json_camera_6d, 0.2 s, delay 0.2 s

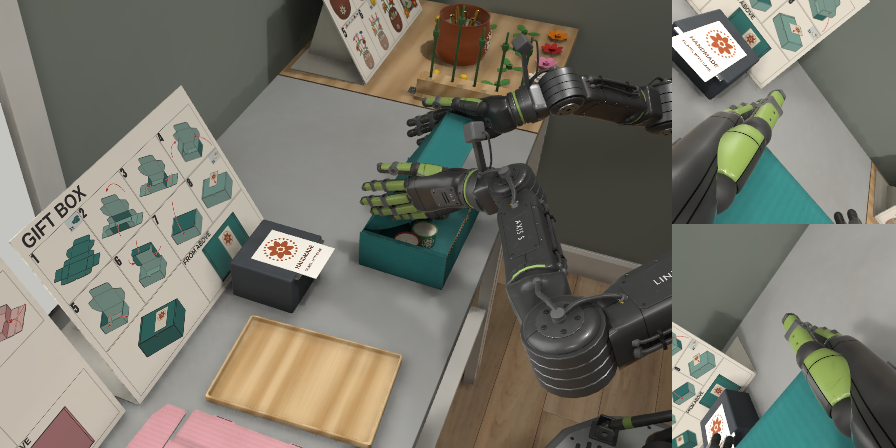R 165 -143 1341, -78 55 -28, -45 -19 87, 29, tips 56 104 74, 27 141 100, 4 153 102, -17 146 96, -40 123 85. L 136 -99 1291, -9 -45 89, 90 -43 -13, 28, tips 55 -104 74, 26 -140 101, 4 -153 102, -16 -146 96, -39 -120 89. Base. Camera 948, 1 -76 -65
{"right": {"position": [0.165, -0.143, 1.341], "rotation": [-0.426, -0.812, -0.398, -0.450, -0.191, 0.872], "gripper": 0.029, "thumb": [0.056, 0.104, 0.074], "index": [0.027, 0.141, 0.100], "middle": [0.004, 0.153, 0.102], "ring": [-0.017, 0.146, 0.096], "little": [-0.040, 0.123, 0.085]}, "left": {"position": [0.136, -0.099, 1.291], "rotation": [-0.437, -0.783, -0.443, 0.895, -0.426, -0.130], "gripper": 0.028, "thumb": [0.055, -0.104, 0.074], "index": [0.026, -0.140, 0.101], "middle": [0.004, -0.153, 0.102], "ring": [-0.016, -0.146, 0.096], "little": [-0.039, -0.120, 0.089]}, "base": [0.000, 0.000, 0.000]}

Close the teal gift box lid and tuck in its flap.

{"right": {"position": [0.193, -0.110, 1.343], "rotation": [-0.163, -0.827, -0.539, -0.553, -0.376, 0.744], "gripper": 0.029, "thumb": [0.055, 0.104, 0.075], "index": [0.027, 0.144, 0.095], "middle": [0.004, 0.153, 0.102], "ring": [-0.020, 0.138, 0.104], "little": [-0.040, 0.121, 0.087]}, "left": {"position": [0.169, -0.073, 1.304], "rotation": [-0.190, -0.771, -0.608, 0.976, -0.213, -0.035], "gripper": 0.029, "thumb": [0.055, -0.104, 0.074], "index": [0.027, -0.144, 0.095], "middle": [0.004, -0.153, 0.102], "ring": [-0.021, -0.139, 0.104], "little": [-0.042, -0.125, 0.080]}, "base": [0.000, 0.000, 0.000]}
